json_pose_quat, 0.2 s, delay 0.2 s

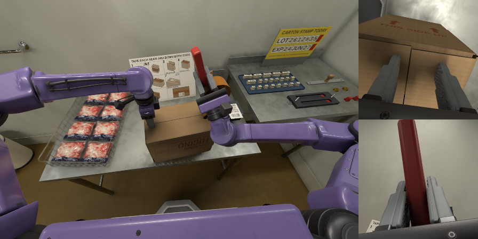R 493 -102 464, 78 32 54, 14 -93 34, 26. L 470 91 260, 1 0 -100, 99 14 1, 50. Base. Head -4 54. Camera 121 -6 734, 59 -4 -81, -7 -100 0
{"right": {"position": [0.493, -0.102, 0.464], "rotation": [0.016, 0.441, 0.188, 0.877], "gripper": 0.026}, "left": {"position": [0.470, 0.091, 0.260], "rotation": [0.003, 0.657, 0.754, 0.002], "gripper": 0.050}, "base": [0.000, 0.000, 0.000], "head": [-0.069, 0.944]}

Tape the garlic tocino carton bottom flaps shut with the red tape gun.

{"right": {"position": [0.489, -0.063, 0.457], "rotation": [0.039, 0.435, 0.230, 0.870], "gripper": 0.000}, "left": {"position": [0.470, 0.092, 0.271], "rotation": [0.002, 0.657, 0.754, 0.002]}}
